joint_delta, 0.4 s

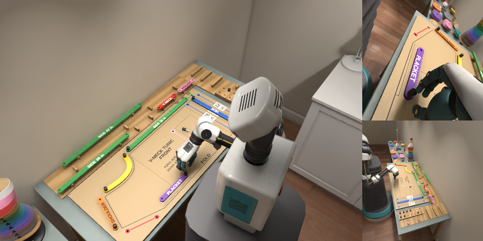R joints -15 21 132 53 -89 -48, 290 -177 49, 1 3 -100, 35 94 4, 20, tips 15 29 124, 23 65 125, 6 65 126, -10 40 66, -21 39 59. Torso joints 405. Base. Camera -65 522 1248, 32 -58 -75, -87 -48 0

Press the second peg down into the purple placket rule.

R495492498493501492500t500500500i500500500m500500500l500500500 B500500500
